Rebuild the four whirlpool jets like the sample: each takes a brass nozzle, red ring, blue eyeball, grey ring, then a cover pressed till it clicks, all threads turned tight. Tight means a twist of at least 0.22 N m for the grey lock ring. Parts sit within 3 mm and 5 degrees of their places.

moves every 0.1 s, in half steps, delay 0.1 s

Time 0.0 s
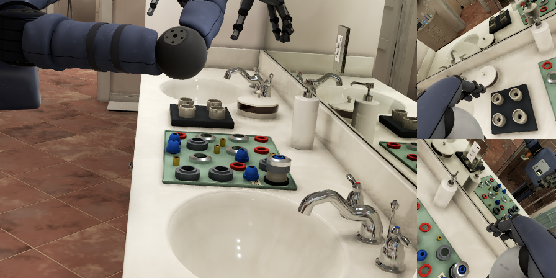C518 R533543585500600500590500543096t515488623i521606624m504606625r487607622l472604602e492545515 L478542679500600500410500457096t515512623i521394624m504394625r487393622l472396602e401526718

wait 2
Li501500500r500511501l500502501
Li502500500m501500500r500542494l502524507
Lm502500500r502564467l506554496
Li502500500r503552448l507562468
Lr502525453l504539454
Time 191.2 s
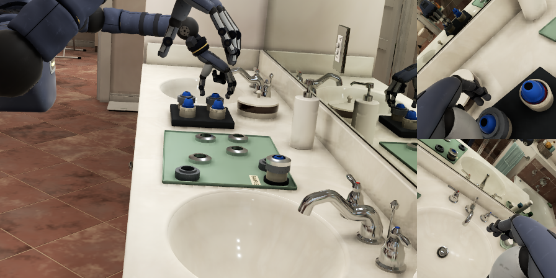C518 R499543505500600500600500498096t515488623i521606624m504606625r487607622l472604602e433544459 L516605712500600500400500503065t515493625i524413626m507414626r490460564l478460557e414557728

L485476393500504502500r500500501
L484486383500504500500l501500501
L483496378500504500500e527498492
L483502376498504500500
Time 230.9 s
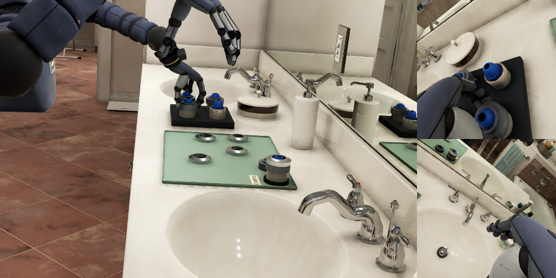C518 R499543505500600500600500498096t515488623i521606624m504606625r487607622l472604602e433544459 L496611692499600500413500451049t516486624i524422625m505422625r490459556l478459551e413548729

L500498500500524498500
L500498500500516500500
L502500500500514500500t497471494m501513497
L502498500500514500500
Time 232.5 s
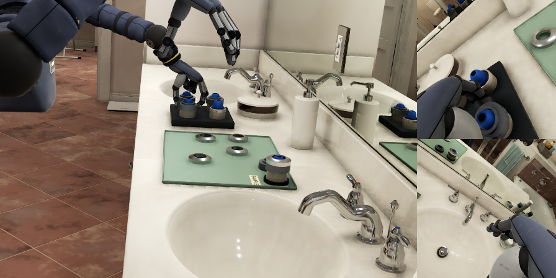C518 R499543505500600500600500498096t515488623i521606624m504606625r487607622l472604602e433544459 L496611692500600500402500482049t517486624i524423625m505422626r490457556l478459551e405549731

L500500502
L500500502500506500500
L500500502500518500500
L500500502500528500500
L500500502500522500500t492471493i499512498m502513496
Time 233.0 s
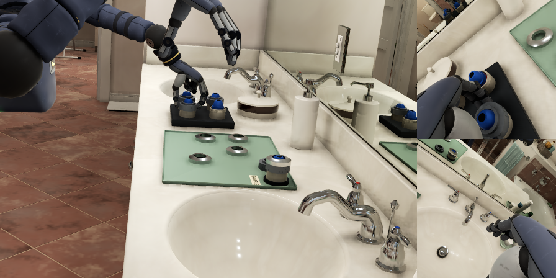C518 R499543505500600500600500498096t515488623i521606624m504606625r487607622l472604602e433544459 L496611692500600500401500489049t517486624i524422625m505422626r490457556l478459551e404549731

hold
L500500502
hold
Lt493479496i500509499m501509498
Lt498494500i500503500m500503500
L500500502500504500500t500501500i500499500m500499500
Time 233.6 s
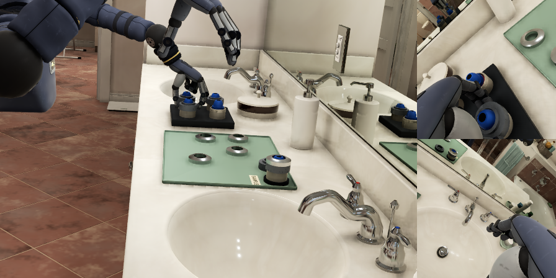C518 R499543505500600500600500498096t515488623i521606624m504606625r487607622l472604602e433544459 L496611692500600500400500495049t518486625i524422625m507422625r490457556l478459551e403549731

Lt500502500i500498500m500498500
Lt499503500i500496500m500496500
L500500500500502500500t499504500i500496500m500496500
L500500500500502500500t498506500i500494500m500494500r500503503l501502503
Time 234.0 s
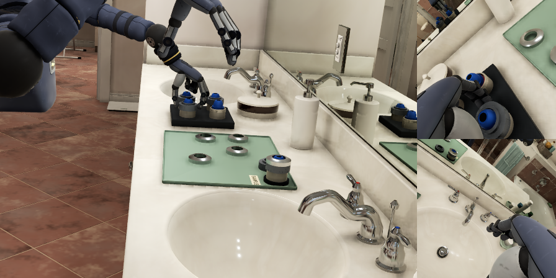C518 R499543505500600500600500498096t515488623i521606624m504606625r487607622l472604602e433544459 L496611692500600500400500497056t518490625i524419625m507419626r490457556l478459551e402549731

L500500500500502500500t498503500r500502506l500502505
L500496500500502500500t498501500r500501505l500501504
L500478498500504500500r500500503l500500502
L506460489500506500500t499499500r500500502l500499503
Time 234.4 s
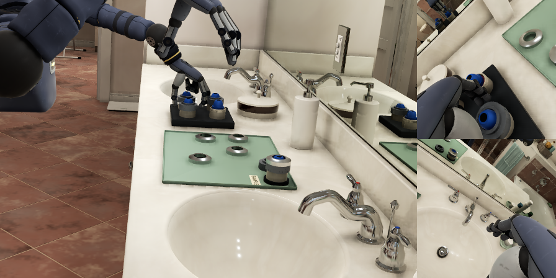C518 R499543505500600500600500498096t515488623i521606624m504606625r487607622l472604602e433544459 L496610692500600500400500498065t516494625i524414625m507414626r490459561l478460555e402549731

L519452464500512500500r500500502
L535456436500518500500r500500502
L551474410500524500500r500500502e584482479
L559490393500528500500r500500502l501500501
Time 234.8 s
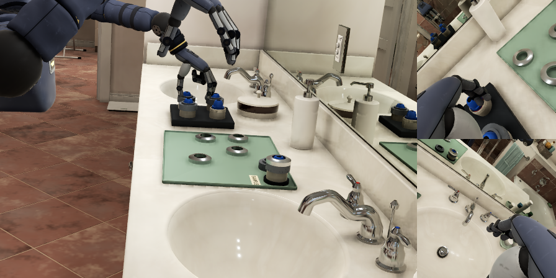C518 R499543505500600500600500498096t515488623i521606624m504606625r487607622l472604602e433544459 L501601683500600500400500509064t515493625i524414625m507414626r490459563l478460558e408547730

L562502387500528500500r500500502
L562510387500528500500r500500502
L562514387500528500500l500501501
L562518387500528500500e595504439
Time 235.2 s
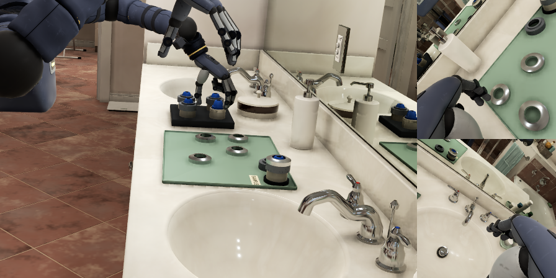C518 R499543505500600500600500498096t515488623i521606624m504606625r487607622l472604602e433544459 L515602658500600500405500530064t515493625i524414625m507414626r490459566l479460559e430545722

Re500500500 L562518389498528498500e591506430
L560520389498528498500e585512423
L560522389500528500500e581518414
L562520389500528498500e573520409
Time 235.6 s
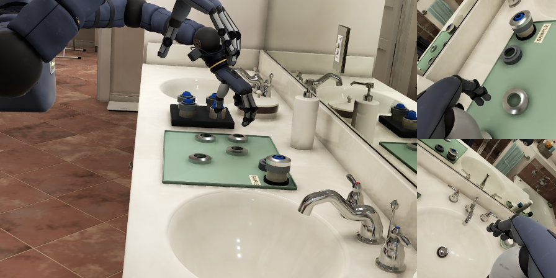C518 R499543505500600500600500498096t515488623i521606624m504606625r487607622l472604602e433544459 L528606634499600500413500549064t515493625i524414625m507414626r490460566l478461559e450547707

L562524389498528498500e569526398
L561524393498528498500e562530391
L556522401500526498500
L548522416500522498500
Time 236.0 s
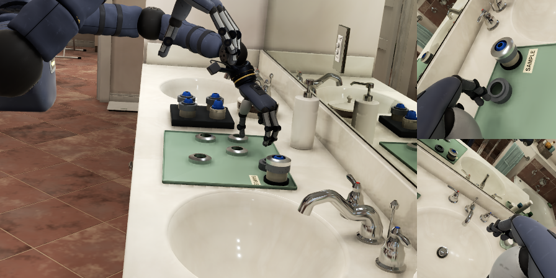C518 R499543505500600500600500498096t515488623i521606624m504606625r487607622l472604602e433544459 L542611610500600500425500567064t515493625i524414625m507414626r490459566l478461559e466552685

L537520437500516498500
L526518457500512498500
L513510480
hold
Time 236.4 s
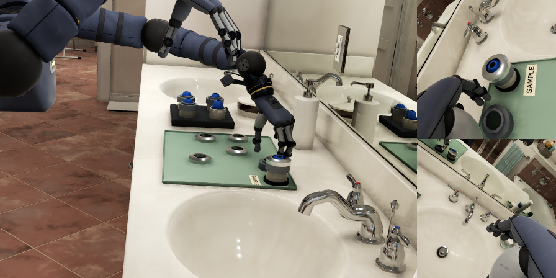C518 R499543505500600500600500498096t515488623i521606624m504606625r487607622l472604602e432544459 L549615598500600500434500575064t515493625i524414625m507414626r490459566l478461559e471558666

hold
hold
hold
hold
hold
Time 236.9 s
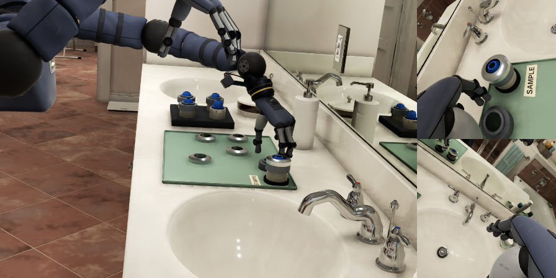C518 R499543505500600500600500498096t515488623i521606624m504606625r487607622l472604602e433544459 L549615598500600500434500575064t515493625i524414625m507414626r490459566l478461559e472558665

L500498502
hold
hold
L500502500
L502516500
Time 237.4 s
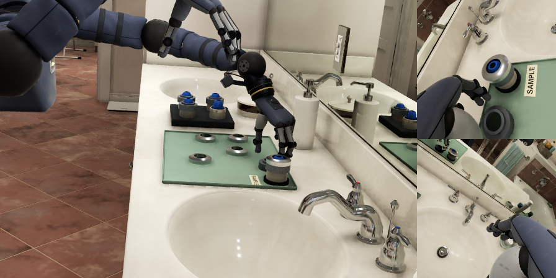C518 R499543505500600500600500498096t515488623i521606624m504606625r487607622l472604602e432544459 L549615598501600500434500575064t515493625i524414625m507414626r490459566l478461559e472558665

L504530501500500502500
L504530501
L500522500
L500512502
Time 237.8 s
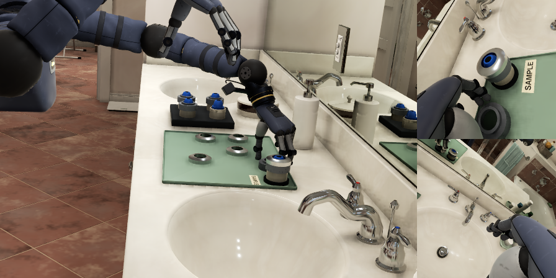C518 R499543505500600500600500498096t515488623i521606624m504606625r487607622l472604602e432544459 L550620598499600500434500575064t515493625i524414625m507414626r490459566l478461559e471561663

L500504502
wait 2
Lt500497500i500504500m500504500
Lt500496500i500505500m500505500
Li500505500m500505500
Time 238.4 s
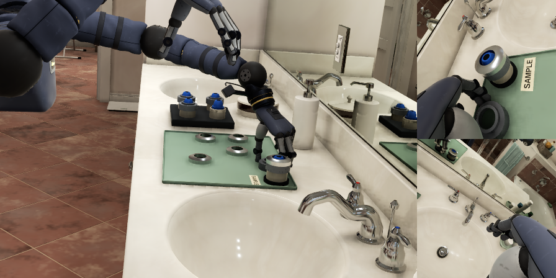C518 R499543505500600500600500498096t515488623i521606624m504606625r487607622l472604602e432544459 L550621598500600500434500575063t515492625i524414625m507414626r490459566l478461559e471562663

Lt499496500i500505500m500505500
Li500505500m500505500
Lt500496500i500505500m500506500
Lt500498500i500501500m500501500
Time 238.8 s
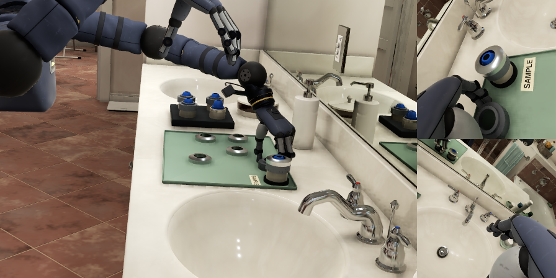C518 R499543505500600500600500498096t515488623i521606624m504606625r487607622l472604602e432544459 L550621598500600500434500575053t515489625i524421625m507421626r490459566l478461559e471562663

Lt501491499i500503500m500503499r500500498l501500499
Lt501484498i499506499m500506498r500500497l501500497
Lt501482498i499508499m499508498
L500498500t501482497i499511498m499511497r500500497
L497486504500496500500r500500497l500500498
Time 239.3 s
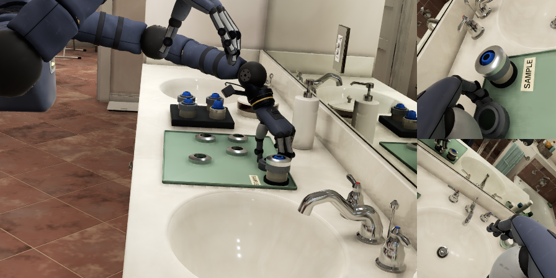C518 R499543505500600500600500498096t515488623i521606624m504606625r487607622l472604602e432544459 L550621598500600500433500575050t515487625i524422625m506421625r490460564l479461557e471562663

L496474514498490500500l500500498e498474528
L489464535500472500500t501481497i499509499m500509498r500500497l501499498e493456553
L482458556500450500500r500500497l501499498e491448567
L475458575500434500500e481452576
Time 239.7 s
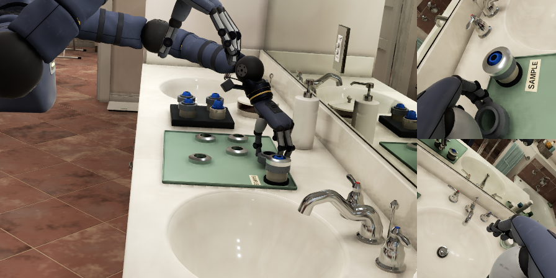C518 R499543505500600500600500498096t515488623i521606624m504606625r487607622l472604602e433544459 L549617601500600500426500568050t515487624i524423625m506423625r490460561l479460555e471557669

L469464589500426502500r500499497l500500498
L468468601500418502500
L467472606500414500500
L464474612500410500500t500481498r499499499l500499499e473468549
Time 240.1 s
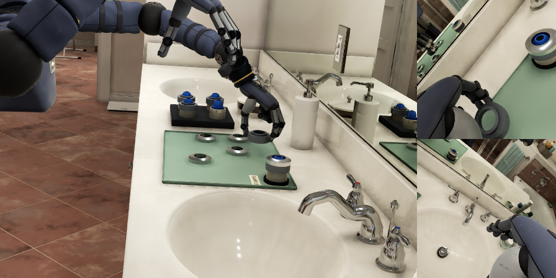C518 R499543505500600500600500498096t515488623i521606624m504606625r487607622l472604602e433544459 L542608620500600500402500521050t515487624i524422625m506422625r491459557l479460552e466548685

L464476614500408502500
L464478614500408502500
L464482614502410502500r500499499l500499499
L464484616501410504500e485486520
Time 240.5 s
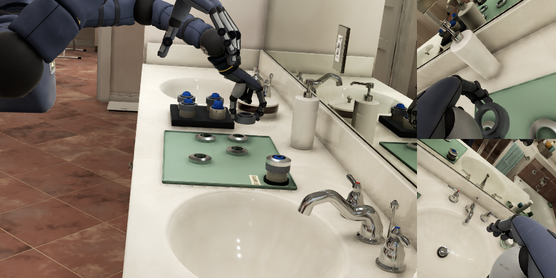C518 R499543505500600500600500498096t515488623i521606624m504606625r487607622l472604602e433545459 L535603644501600499410500456050t515487625i524422625m506422625r490458557l479459552e460543695

L464486616499410504500e485492520
L464490616502408502500e488498516
L462496616502408502500e488504516
L465500608499414504500e488504514
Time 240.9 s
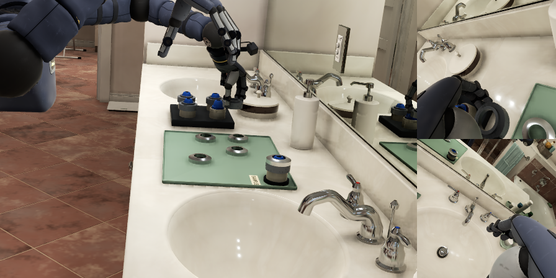C518 R499543505500600500600500498096t515488623i521606624m504606625r487607622l472604602e433544459 L527600669501600499457500410050t515487625i524422625m506422625r490458556l478458551e456541700

L468504599499422504500e488502512
L473510579502438502500e495494505
L480514556500452502500e498490502
L490512531500472502500e503492496
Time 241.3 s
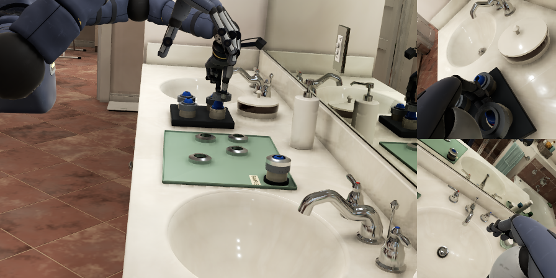C518 R499543505500600500600500498096t515488623i521606624m504606625r487607622l472604602e433545459 L520601690500600500512500401050t515487625i524422625m506422625r490458556l478458551e453541703

L496506512e505502497
L500500500500498500500e502502498
hold
hold
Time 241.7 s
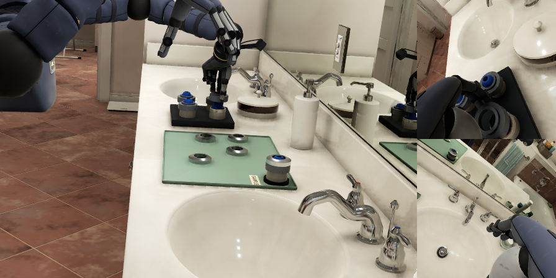C518 R499543505500600500600500498096t515488623i521606624m504606625r487607622l472604602e433544459 L519602694500600500524500403050t515487625i524422625m506422625r490458556l478458551e454541703

L500516502
L499530504
L498532502
L500526500
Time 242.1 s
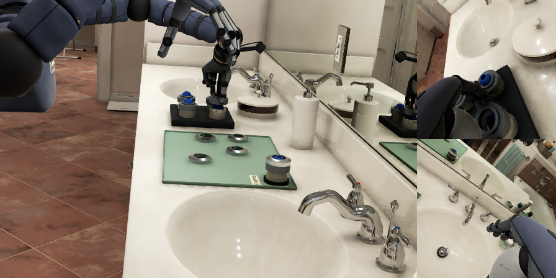C518 R499543505500600500600500498096t515488623i521606624m504606625r487607622l472604602e433544459 L519605694500600499524500403050t515487625i524422625m506422625r490458556l478458551e454542703

L500518500
L500510500
hold
L500504500500508500500
